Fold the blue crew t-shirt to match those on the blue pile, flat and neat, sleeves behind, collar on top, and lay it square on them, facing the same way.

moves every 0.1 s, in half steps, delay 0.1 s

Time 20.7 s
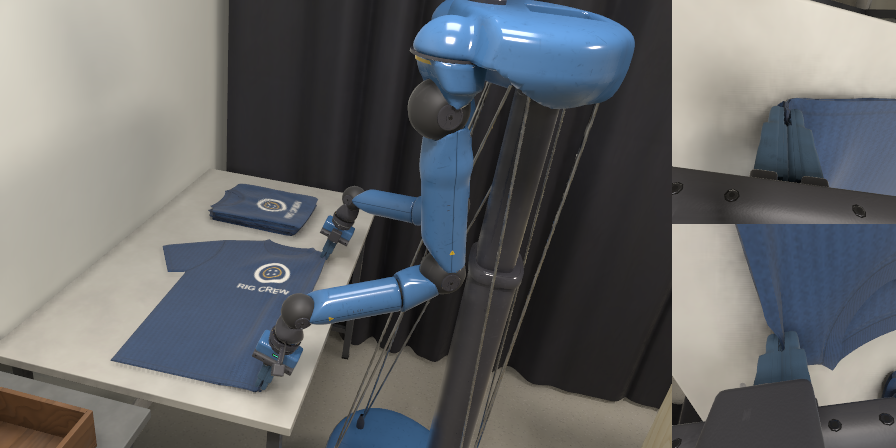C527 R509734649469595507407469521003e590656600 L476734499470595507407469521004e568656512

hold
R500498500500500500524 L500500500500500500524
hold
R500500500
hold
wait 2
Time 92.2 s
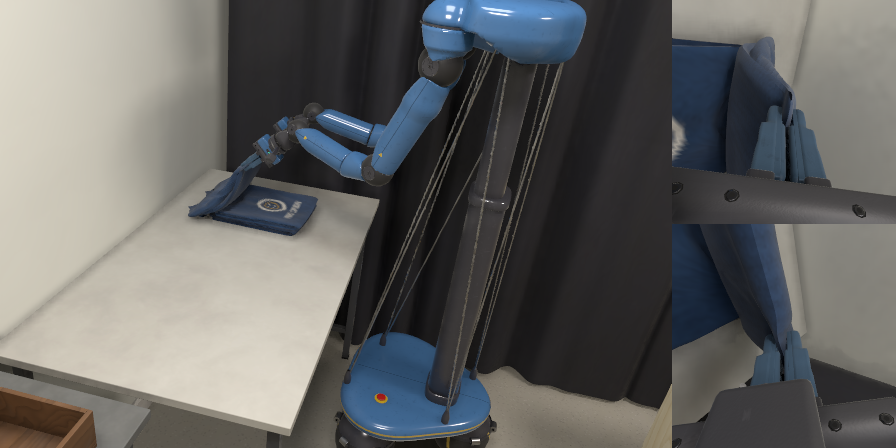C527 R449686755427567516435425514007e570653730 L438685701427567516435425514007e543653642

R536530492 L536530492
R536530492500498497500 L536530492
R536530492 L536530492499500499500
R536530492 L536530492500500497500
R536532492500500497500 L535530494
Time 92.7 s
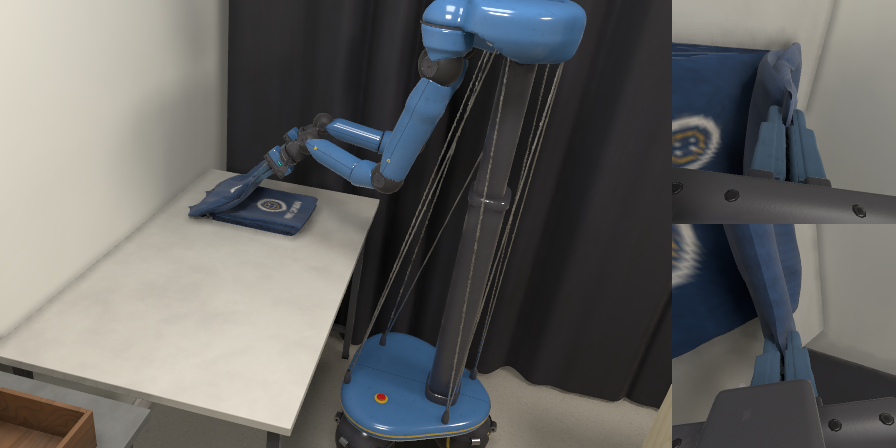C527 R459694753428568515434426514007e580656728 L448694699428568516434426514007e550656637

R536530492 L536530492500500497500
R536528492 L536530492
R536530492 L535530494
R532528494500500497500 L535528494
R529524494 L529524494500500497500
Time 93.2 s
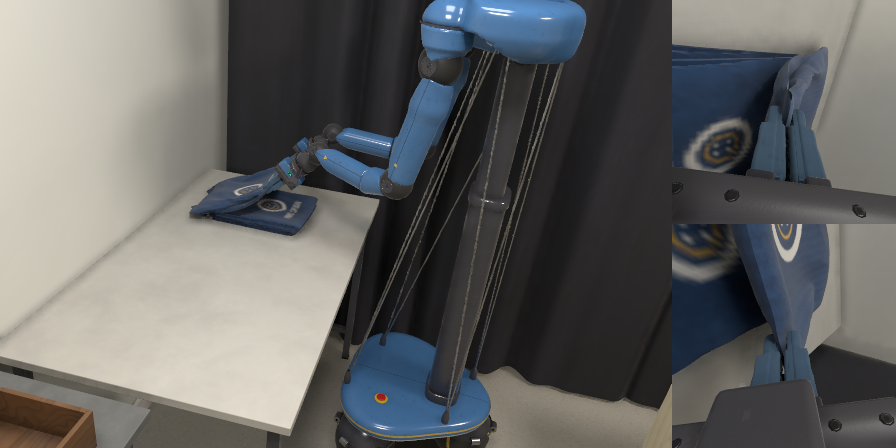C527 R469702751429569515433427514007e589658726 L457702697429568516433427515007e557658632

R525520496 L527520494
R522518496 L522516496
R517514496 L517514496
R514510496 L513510498
R510508498 L510506498
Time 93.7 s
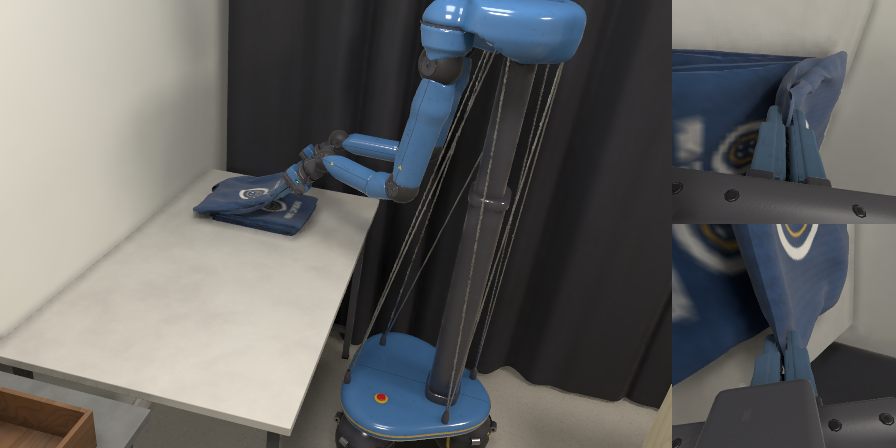C527 R474707750429569515432428514007e593659725 L462707696430569515432428515007e560658630

R506504500 L506504500
L503502500
hold
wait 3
R503500500 L501502499
R507504498 L504504498
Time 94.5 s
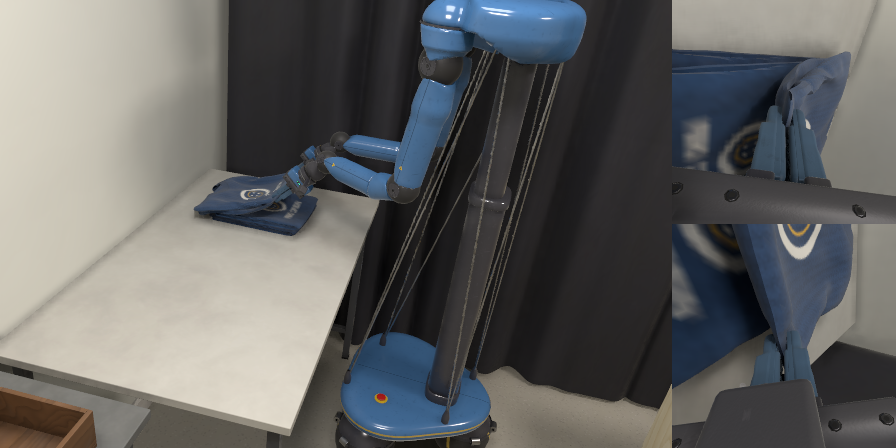C527 R475708750429569515432428514007e594659725 L464707696430569515432428515007e560658630

R510508498 L510508498
R514512496499500499500 L515512498
R521518494 L521518494
R525520496 L524520494500498497500
R527522494 L527520494
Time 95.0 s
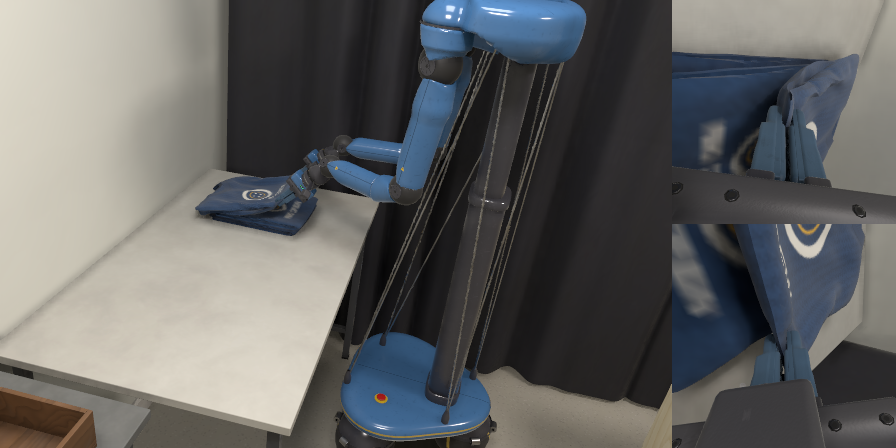C527 R479711749430570515432428515007e597659724 L467711695430569515432428515007e562659628

R527522494501500499500 L529522494
R529522494 L529524494
R529522494 L528522495
R529522494 L529520494
R529520494 L531520492
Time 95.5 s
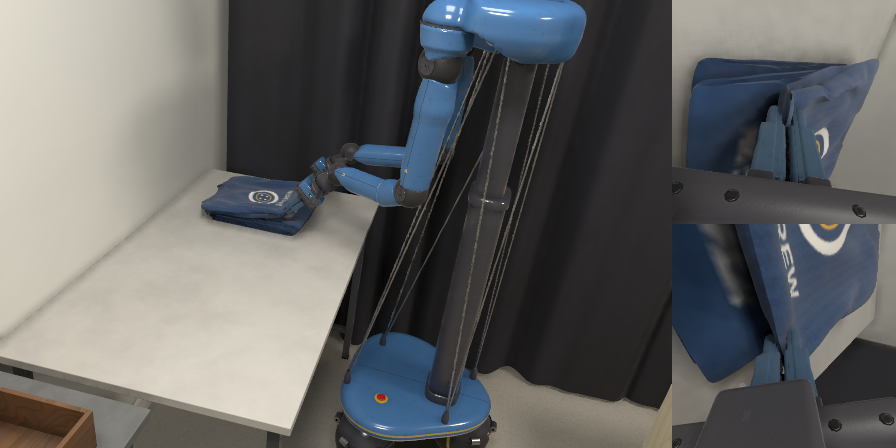C527 R487718747430570515432428515007e605659723 L476718693430570515431429514007e566659624

R532518494500500497500 L529518494
R529516494 L529516494500500497500
R524514494 L525514496
R520510496 L518510497
R513506498 L513508498
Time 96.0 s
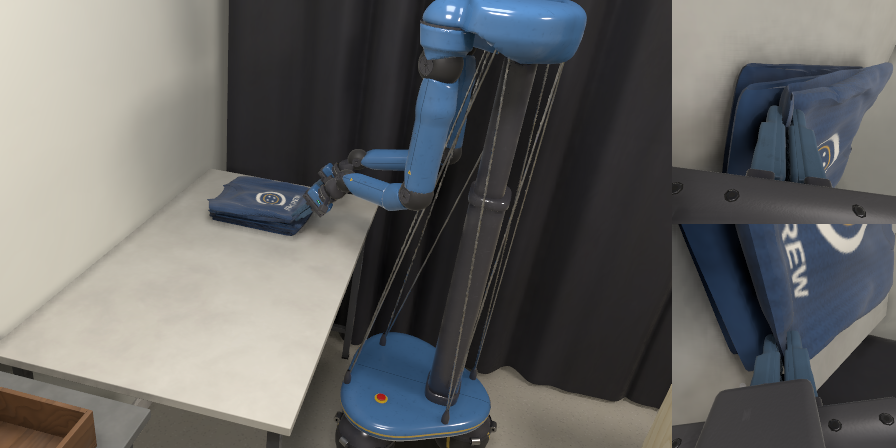C527 R494722746431571515431429515007e610659722 L483722692431571515431429515007e569659621

R507504498 L507504498
R504502498 L504502498
hold
hold
hold
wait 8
